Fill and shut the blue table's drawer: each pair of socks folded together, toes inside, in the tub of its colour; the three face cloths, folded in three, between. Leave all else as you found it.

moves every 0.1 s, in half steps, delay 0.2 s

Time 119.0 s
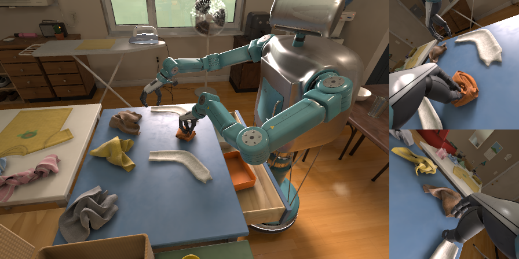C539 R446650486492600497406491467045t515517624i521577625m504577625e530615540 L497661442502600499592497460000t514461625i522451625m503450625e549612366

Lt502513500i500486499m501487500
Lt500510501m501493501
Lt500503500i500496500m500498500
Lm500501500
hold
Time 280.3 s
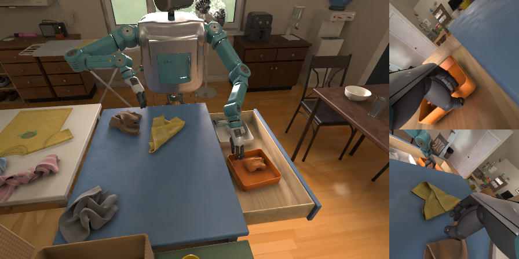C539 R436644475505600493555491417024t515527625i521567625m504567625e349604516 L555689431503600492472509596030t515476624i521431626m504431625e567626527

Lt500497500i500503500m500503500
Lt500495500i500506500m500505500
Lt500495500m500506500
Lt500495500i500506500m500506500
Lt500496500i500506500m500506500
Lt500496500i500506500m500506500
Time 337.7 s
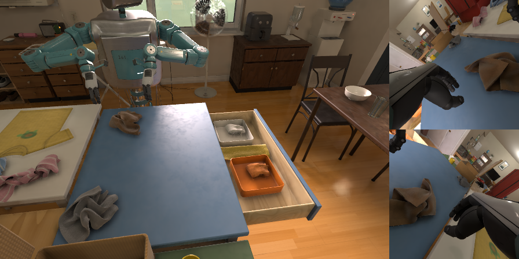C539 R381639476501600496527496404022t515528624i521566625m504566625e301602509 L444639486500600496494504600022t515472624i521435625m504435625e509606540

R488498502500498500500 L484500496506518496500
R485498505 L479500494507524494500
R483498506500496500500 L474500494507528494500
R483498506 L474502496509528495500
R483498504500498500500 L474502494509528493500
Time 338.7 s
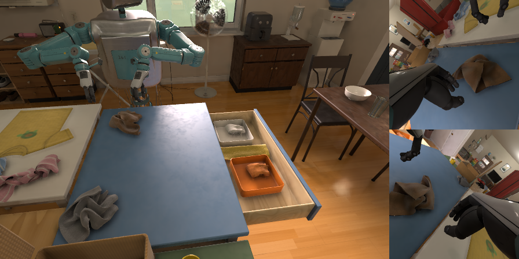C539 R374638478501600496532496405022t515528624i521566625m504566625e293600514 L434640484510599507534490593024t515473624i521434625m504434625e503603534

R486500503 L476504495509528493500
R486498503500498500500 L474504494509528495500
R488498504500498500500 L476504495507528494500
R488500502500496500500 L476504495507528492500
R490500503 L476504497507528492500
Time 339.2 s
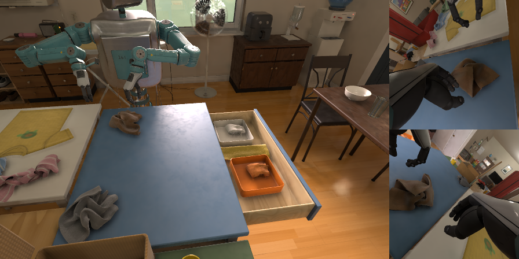C539 R370638479501600496534496406022t515528624i521566625m504566625e289599517 L427641482518598510557481580024t515473624i521434625m504434625e497601530

R488500502502498501500 L476504495507528492500e473486482
R490500503502496501500 L478504495506528491500
R490498503 L476506497502528490500
R490500503500498500500 L476508497500528489500
R491500501502496501500 L476506497500528489500
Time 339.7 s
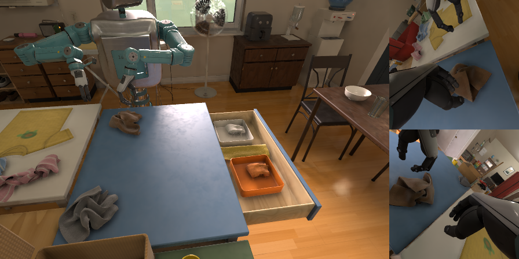C539 R367638480501600497537497407022t515528624i521566625m504566625e286598520 L422642481529595510574471561024t515473624i521434625m504434625e490599525

R493500501 L477506497503528488500
R491500501500498500500 L477508497503528488500
R490500503500496500500 L477510497500528489500
R492500503502496501500 L478510495500528489500
R493500501502496501500 L478508495500528489500
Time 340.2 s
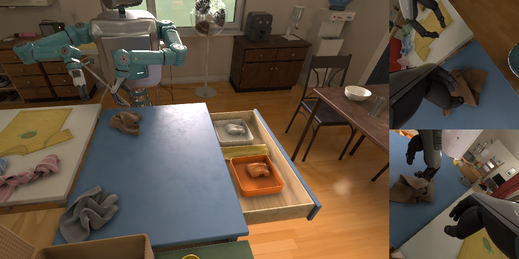C539 R365638480501600498539498408022t515528624i521566625m504566625e284597522 L416644480540591502584462540024t515473624i521434625m504434625e480597521

R493500501 L477510497501528487500
R493500501500498500500 L477510497501528487500
R493500501503496499500 L477510497503528488500
L480512496502528490500
R496500500502496501500 L480512496500528489500
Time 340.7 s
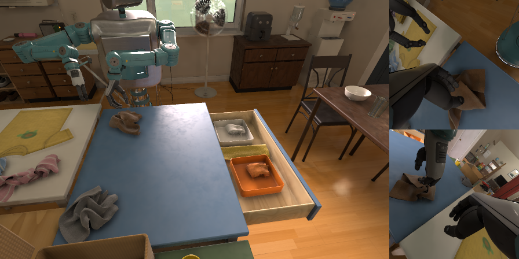C539 R363638481500600499542499409022t515528624i521566625m504566625e282596524 L410646479549587491586453517024t515473624i521434625m504434625e471596519

R496500500 L479512498500528489500
R496500500500498500500 L479510498502526490500
R497500501500498500500 L486510498501520492500
R497500501 L492506499500512494500
L496502498499506497500
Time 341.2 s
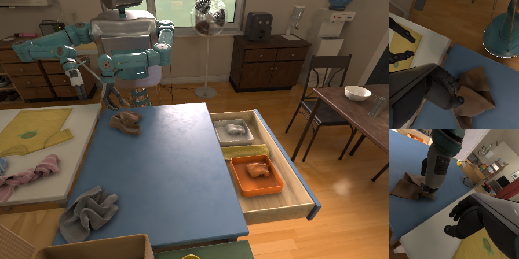C539 R362638481500600500544500410022t515528624i521566625m504566625e281595526 L405649478554582479583444495024t515473624i521434625m504434625e461596518

R500500500 L498500499500502500500
hold
hold
L500506500
L500512500
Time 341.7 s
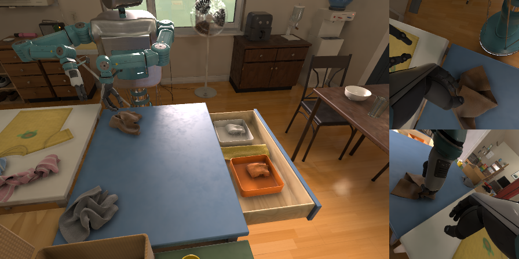C539 R362638481500600500545500411022t515528624i521566625m504566625e281595526 L404650477554581477582443491024t515473624i521434625m504434625e459596518

L502520501
L502526501
L503524499
L503518499
L506510500
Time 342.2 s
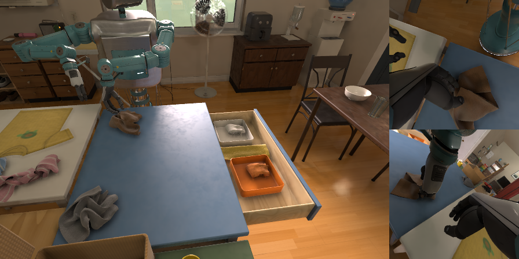C539 R362638481500600500545500411022t515528624i521566625m504566625e281595526 L404654477554581477582443492024t515473624i521434625m504434625e459598518

L511504500
L513500499e513494499
L515500500
L513500499
L510502497
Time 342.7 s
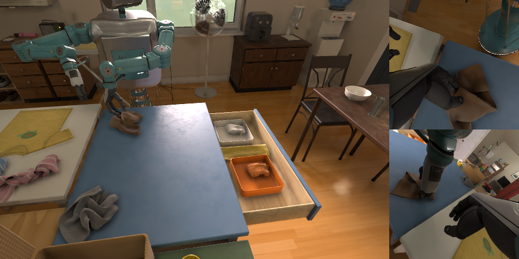C539 R362638481500600500545500411022t515528624i521566625m504566625e281595526 L407656477554581477582443492024t515473624i521434625m504434625e461599518

hold
L500500500
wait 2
L500498500t500497500i500502500m500503500
Lt500495500i500504500m500505500
Li500505500m500505500
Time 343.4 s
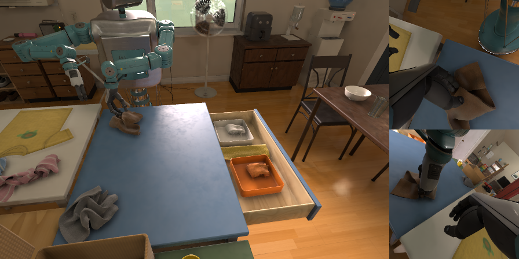C539 R362638481500600500545500411022t515528624i521566625m504566625e281595526 L408656477554581477582443492024t515473624i521434625m504434625e463599518

Lt500496500i500505500m500505500
Lt500496500i500505500m500505500
Lt500496500i500505500m500506500
Lt500496500i500505500m500506500
Lt500496500i500505500m500506500
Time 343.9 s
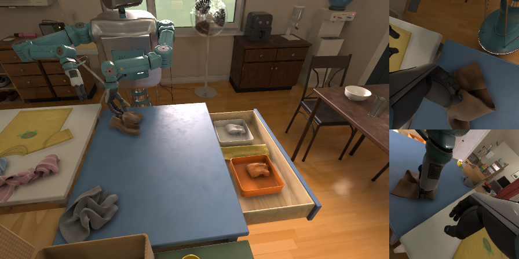C539 R362638481500600500545500411022t515528624i521566625m504566625e281595526 L408656477554581477582443492011t515467624i521440625m504441626e463599518

Lt500496500i500505500m500506500
Lt499496500i500506500m500506500
Lt499495500i500506499m500505499
Lt500495500i500506498
Lt500494500i500504499
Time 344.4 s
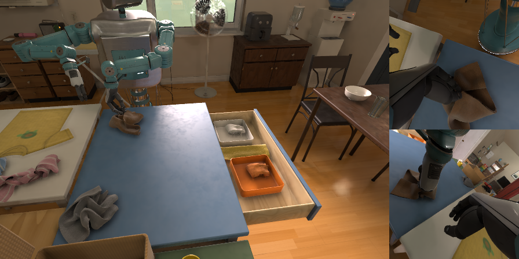C539 R362638481500600500545500411022t515528624i521566625m504566625e281595526 L408656477554581477582443492000t515461624i521448626m504451626e463599518

Lt500493499
Lm500501500
Lt500501500i500498500m500495500
L500502500t500511500i501488501m500485500
Lt501514499i500482501m500483500
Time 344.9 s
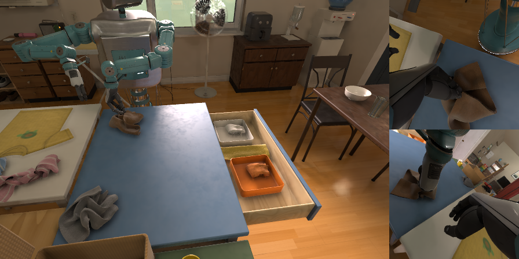C539 R362638481500600500545500411022t515528624i521566625m504566625e281595526 L408656477554581477582443492000t515458626i522449626m504452626e463599518

Lt500515498i499482500m500486499
Lt500509499i499492499m500491500
Li499498499
hold
hold
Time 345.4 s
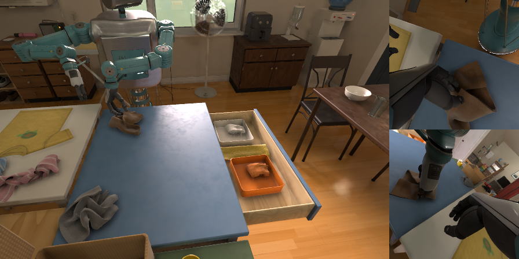C539 R362638481500600500545500411022t515528624i521566625m504566625e281595526 L408656477554581477582443492027t515474624i522431626m504433625e463599518

hold
L500502500
L502504501
L504508500
L504510500
L507508499
L509504499
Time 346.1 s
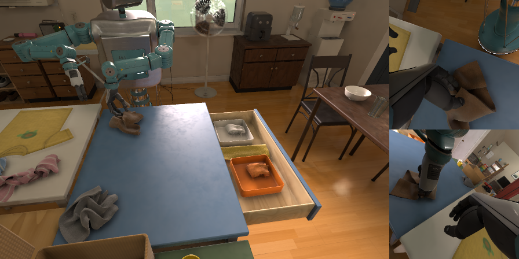C539 R362638481500600500545500411022t515528624i521566625m504566625e281595526 L409657477554581477582443492030t515476624i521431626m504431626e463599518

L513502501
L513502501
L511502500
L507500499
hold
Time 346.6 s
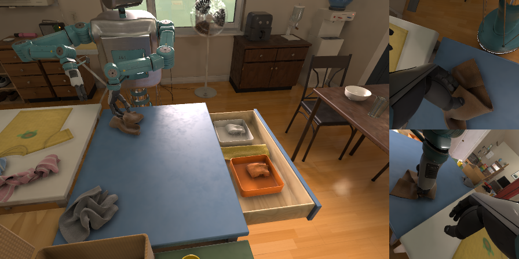C539 R362638481500600500545500411022t515528624i521566625m504566625e281595526 L411658477554581477582443492030t515476624i521431626m504431626e465600519

hold
hold
L502500501
L504502502
L508502501
L512502503
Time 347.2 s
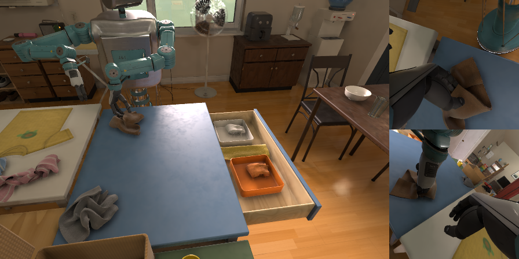C539 R362638481500600500545500411022t515528624i521566625m504566625e281595526 L412658477554581477582443492030t515476624i521431626m504431626e466600519

L510502502
L506502502
hold
hold
hold
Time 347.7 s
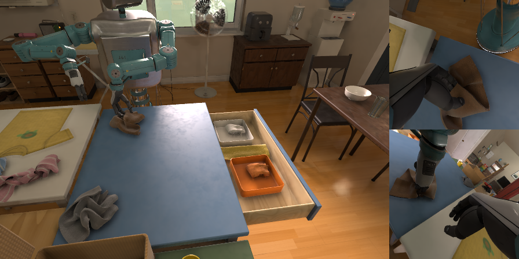C539 R362638481500600500545500411022t515528624i521566625m504566625e281595526 L414659477554581477582443492030t515476624i521431626m504431626e468600519

Lt500494500i500506500m500506500
hold
Lt500494500i500506500m500506500
Lt500495500i500506500m500506500
Lt500495500i500506500m500506500
Lt500495500i500507500m500506500
Lt500495500i500507500m500506500
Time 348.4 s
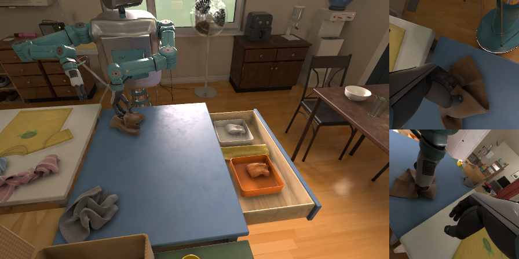C539 R362638481500600500545500411022t515528624i521566625m504566625e281595526 L414659477554581477582443492015t515469625i521438626m504438626e468600519

Lt500495499i500507499m500507499
Lt500495500i500507499m500507499
Lt500494499i500507498m500506499
Lt500493499m500506499
Lt501483494i498513495m501506497
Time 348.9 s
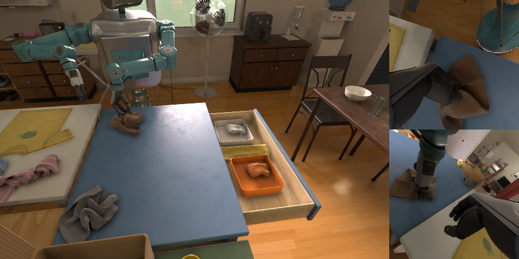C539 R362638481500600500545500411022t515528624i521566625m504566625e281595526 L414659477554581477582443492002t515464625i521447626m504448626e468600519

Lt504468486i497521490m502510494
Lt506458477i496529485m502514492
Lt506458477
Lm500513492
Li496527485
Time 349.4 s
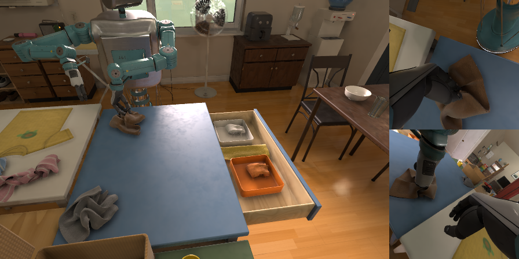C539 R362638481500600500545500411022t515528624i521566625m504566625e281595526 L414659477554581477582443492000t515463625i522449626m505451625e468600519

Lt507457477i496527485m502513493
hold
Li496527484m502514492
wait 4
R508502501500502500500 L504496500501498503500
R519506506500504500500 L509492499502492505500
R539514509500510500500 L516486498503486510500
R553520513500516500500 L520480499505480515500
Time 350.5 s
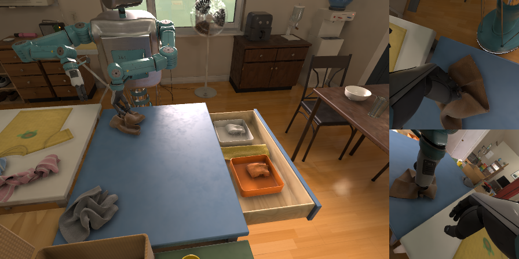C539 R363638481500600500544500410022t515528624i521566625m504566625e281596526 L415658477554582478582444492000t514462625i522451625m504452625e469600519

R560522516498516499500e559526451 L524480499506478517500
R559520515498516499500 L524482499506476517500
R553518513498518499500 L522484498504476517500
R547518512498518499500 L522486498506476517500
R543518511497514501500 L522488498506476517500
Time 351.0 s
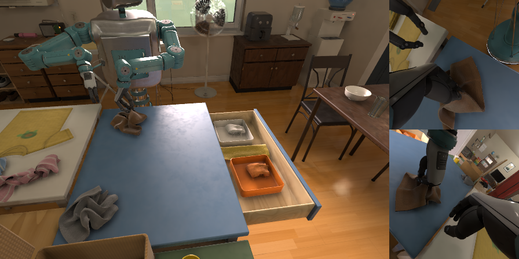C539 R377643485501600499531499405022t515528624i521566625m504566625e293602515 L420654478545589491589456507000t513462625i522451625m504452625e477600521

R540518512499512502500 L522490498504476517500
R539518511500510500500 L520492498505476515500
R537516509500510500500 L520494498506474513500
R536516508500510500500 L522496498506474513500e531502515
R535516510500510500500 L522494498505476515500e533502515
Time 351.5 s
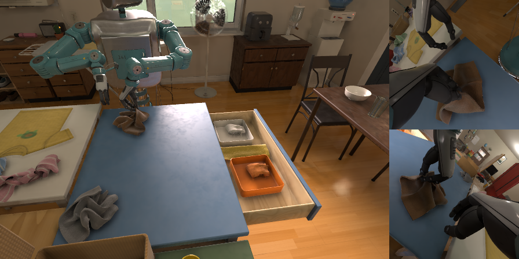C539 R388648488500600498519498402022t515528624i521566625m504566625e309609507 L425651478531595504592469525000t513462625i522451625m504452625e487602524

R535516510500510500500 L522494498505476515500
R533516509500510500500 L520496498505474515500
R531516508500508500500e540510492 L520496498505474515500
R529516508500508500500 L520496498505474515500
R526514506500510500500 L520498499506474513500
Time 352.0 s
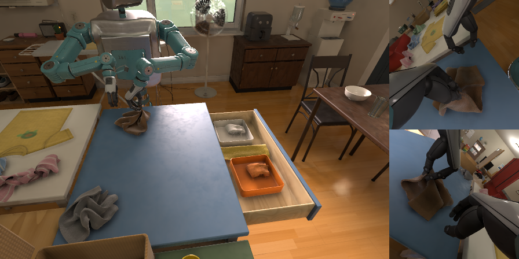C539 R397652490500600498510498401022t515528624i521566625m504566625e322614504 L431650477516598514587479545000t513462625i522452625m504452625e495604529

R525514508500510500500 L520498499506476513500
R523514507498510499500 L520498498505476515500i496526485
R521512506498510499500 L520498498505474515500
R517512505500510500500 L519500497505474515500
R514512503500508500500 L516498498506476513500t508458477
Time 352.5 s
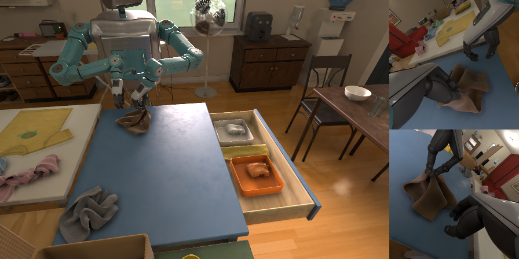C539 R404656492500600498501498400022t515528624i521566625m504566625e331618504 L435649477499598521576487564000t513461625i521453625m504452625e501607534

R510510502500506500500 L513500499504482510500
R504506502500504500500 L509500499501488507500
hold
R500500500
hold
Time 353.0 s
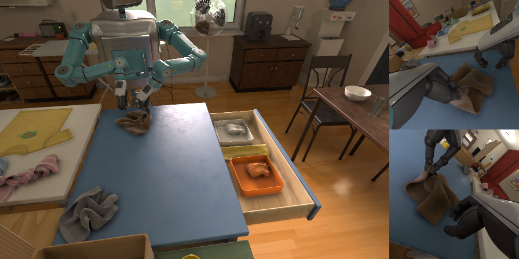C539 R407658493500600498495498400022t515528624i521566625m504566625e337620505 L438649477486596523565492575000t513461625i521453625m504452626e506609539

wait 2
R505500498500498500500
R510502496500492500500
R516504492500484500500
R522506487500478500500
R525508486500474500500
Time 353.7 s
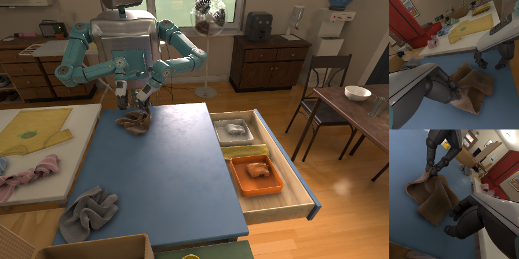C539 R408658492500600498497498400022t515528624i521566625m504566625e337620504 L438649477486596523565492575000t513461625i521453625m504452626e506609539

R522510487500474500500e493486495
R516512492500474500500e489488495
R511514494501476498500e486494498
R506516496501482498500
R503516499500488500500
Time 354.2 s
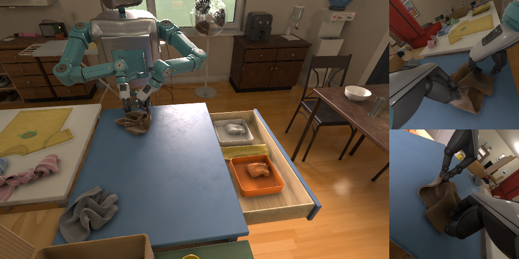C539 R413661489500600498520498402022t515528624i521566625m504566625e336617503 L438649477486596523565492575000t513461625i521453625m504452626e506609539

R500520500
R500522500
R500518500
R502510501
R500506500t500503500i500499500
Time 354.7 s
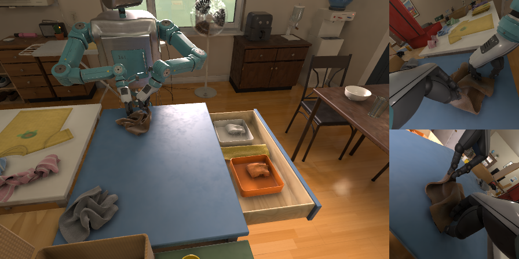C539 R414666489500600498529498404022t515528624i521566625m504566625e333618504 L438649477486596523565492575000t513461625i521453625m504452626e506609539

Rt500507499i500497500m500499500
Rt501510498i500494499m500497500
R500504500i500495499
Rt500503499i500498499
Rt500499500
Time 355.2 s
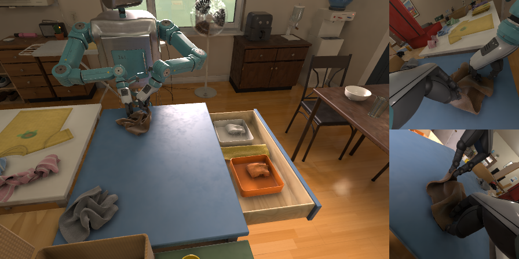C539 R414667489501600498529498404015t515534623i521563625m505565625e333619504 L438649477486596523565492575000t513461625i521453625m504452626e506609539

Rt500497501i500501501
R499502502500500500500t500505498i500496499m500497499
Rt502519493i499487496m500493498
Rt504531485i499479491m500488495
Ri499481492m500490496
Rt503527486i498480491m500492497
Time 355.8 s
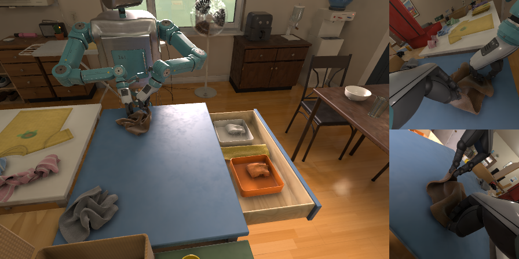C539 R414667489501600498529498404002t516541621i521557623m505560624e333619504 L438649477486596523565492575000t513461625i521453625m504452626e506609539

Ri497479491
Rt504520489i495481491m500495499
Rt503512494i496491496m501494498
Ri499489495m501493497
Rt505512493
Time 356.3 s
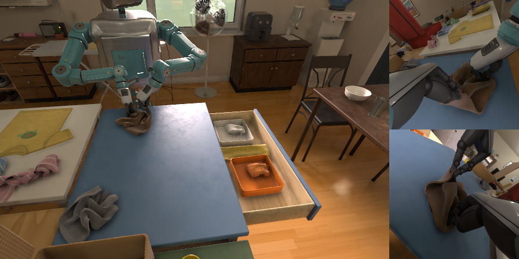C539 R414667489501600498529498404000t514559614i521546619m504552622e333619505 L438649477486596523565492575000t513461625i521453625m504452626e506609539

Rm501492497
Rt505512492i499488494m501492497
Ri499488494
hold
Rt506513492i499488494m501492496
hold
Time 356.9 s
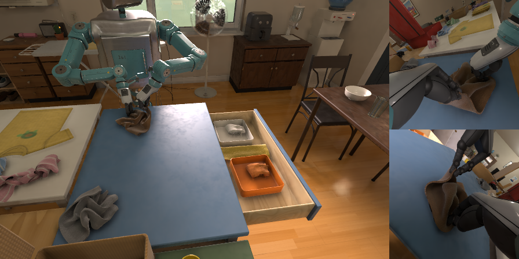C539 R414667489501600498529498404000t514559615i521545620m504551623e333619505 L438649477486596523565492575000t513461625i521453625m504452626e506609539

Rm501492496
hold
R500500500t506514492i499487493
R500496500
R500490500m502492496
R500484500t506514491
R500480500m501491495
R500478500
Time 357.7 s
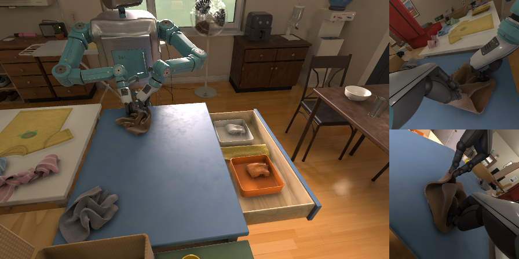C539 R414666489501600498529498404000t513559616i520546621m504551623e333619504 L438649477486596523565492575000t513461625i521453625m504452626e506609539

R500480500
R500486500i499486493
R500492500
hold
Rt506515491i499486492
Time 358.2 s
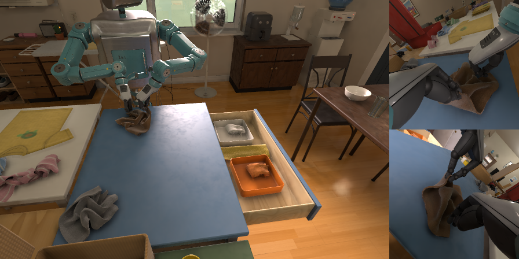C539 R414661489501600498529498404000t513559616i520546621m503551623e333617503 L438649477486596523565492575000t513461625i521453625m504452626e506609539

Rt506512493i499487493m502492496
Rt504506498i500492495m502495498
R501500498500498500500t503502500i501495496m501496498
R500500500500496500500t501489505i500504499m501503500
R500500500500490500500t499473509i499519504m500511502
R500502500500482500500t498469509i500521504m500513502e484488496
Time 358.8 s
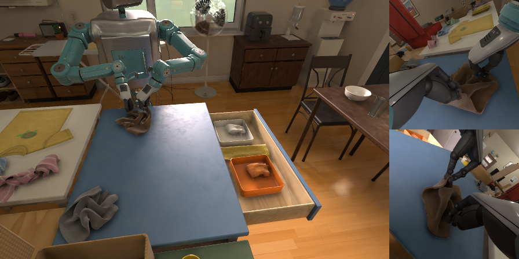C539 R414661489501600498530498405000t515559617i523543620m503550623e333617503 L438649477486596523565492575000t513461625i521453625m504452626e506609539

R500502500500478500500i501518504m500512502
R497502501500478500500t498469508
R499502502500476500500i502515505
R500502500500476500500
R500502500501476498500i500503501
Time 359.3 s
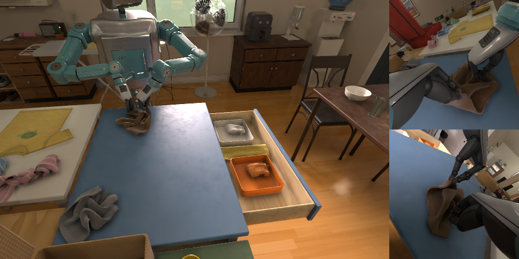C539 R414661489501600498544498410000t513550619i523555621m503560624e329615503 L438649477486596523565492575000t513461625i521453625m504452626e506609539

R498502499500478500500t501498500i499500500
R499502502500478500500t501500500
R500502500500476500500i499499500
R500502500500476500500t501501500i499499500
R498500499500478500500e484484498
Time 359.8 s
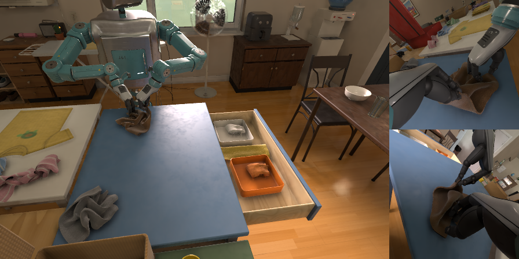C539 R414662489501600498562498422023t513527625i523567625m504564625e324613503 L438649477486596523565492575000t513461625i521453625m504452626e506609539

R497500501500478500500i499499500
R499502502500476500500t501500500
R500502500501476498500t501501499
R500502500501478498500
R500502500500480500500t501500500i499500501
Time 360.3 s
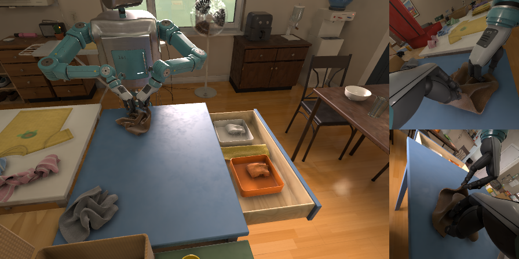C539 R414662489502600498578498437021t514528625i522565625m504564625e321610503 L438649477486596523565492575000t513461625i521453625m504452626e506609539

R500502500502486501500
R500500500502494501500
R500500500500498500500
hold
hold
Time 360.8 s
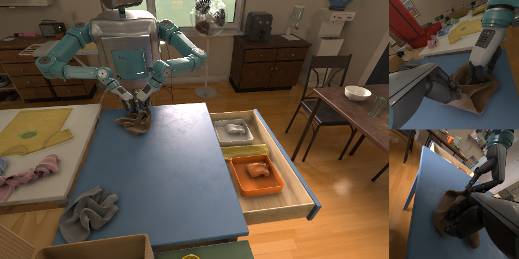C539 R414662489502600499586498449021t515528624i521565626m504564625e319608503 L438649477486596523565492575000t513461625i521453625m504452626e506609539

R500502500
R500504500
R500510500
R499516502
R499518502
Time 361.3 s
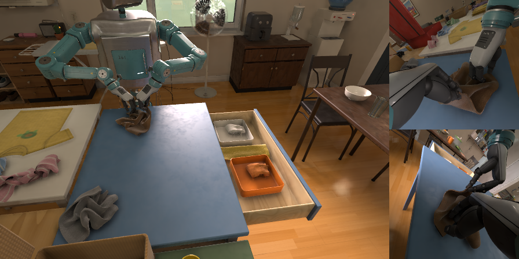C539 R414663489502600499586498450021t515528624i521565626m504564625e319608503 L438649477486596523565492575000t513461625i521453625m504452626e506609539

R500516500
R501512498
R500508500
Rm501501500
Rt500501500
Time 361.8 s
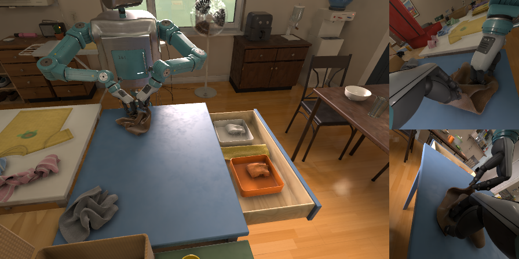C539 R414667489502600499586497450021t515528624i521565626m504564625e319610503 L438649477486596523565492575000t513461625i521453625m504452626e506609539

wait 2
Rt500505500i500494500m500496501
hold
Rt500505500i500493500m500495500
Rt500505500i500493500m500494500
Rt500505500i500493500m500494500
Rt500505500i500492499m500494500
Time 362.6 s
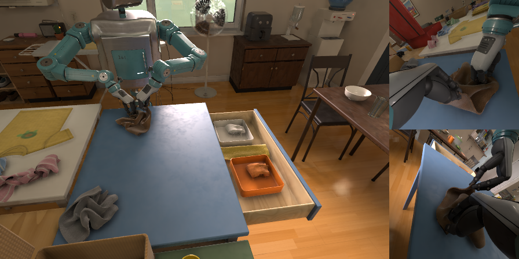C539 R414667489502600499586497450012t515533625i521560626m504561626e319610503 L438649477486596523565492575000t513461625i521453625m504452626e506609539

Rt500505499i500492498m500494499
Rt500506499i500493498m500494499
R498506499t500502499i500497499m500494499
Rm500495500
Rt500509497i499493497m500498498
